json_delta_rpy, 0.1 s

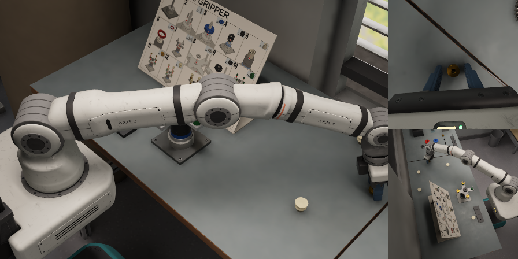R 613 -582 18, 14 -14 -98, -73 -69 0, 44. Base. Camera -301 -833 1068, 50 49 -71, 70 -72 0

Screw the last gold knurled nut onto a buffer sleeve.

{"arm": {"grip": 0.12}}
